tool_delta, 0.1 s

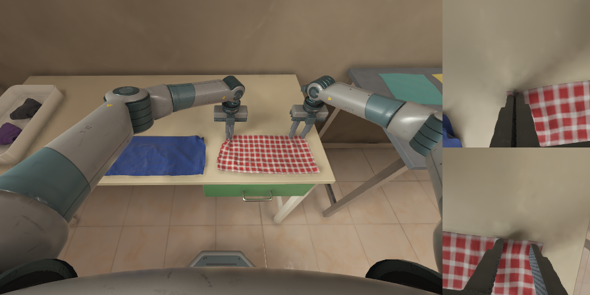R 342 686 544, 0 100 0, 100 0 -1, 42. L 35 688 544, -1 100 0, 100 1 -1, 2. Base. Head 0 55. Camera 1502, 0 82 57, 100 0 0

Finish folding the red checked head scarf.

R500500503500500500500 L500500504500500500498 B500500500 E501500
